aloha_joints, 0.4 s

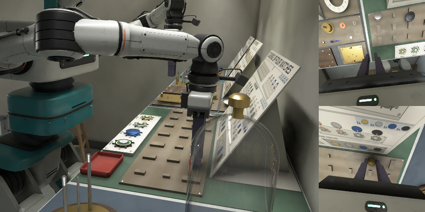R joints 104 25 -107 69 -74 85 -143, 567 -168 22, 0 0 -100, 8 -100 0, 32. L joints 124 64 -98 115 113 -104 57, 370 292 143, 0 0 -100, 8 -100 0, 19. Torso joints 269. Base. Camera 675 -837 332, -29 92 -27, 95 31 4
[2.169, 1.112, -1.711, 2.001, 1.977, -1.818, 1.002, 0.15, 1.821, 0.430, -1.861, 1.208, -1.292, 1.487, -2.490, 0.25, 0.269, 0.000, 0.000, 0.000]

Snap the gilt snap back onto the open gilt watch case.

[2.169, 1.112, -1.711, 2.001, 1.977, -1.818, 1.002, 0.15, 1.865, 0.420, -1.836, 1.310, -1.275, 1.509, -2.377, 0.18, 0.269, 0.000, 0.000, 0.000]
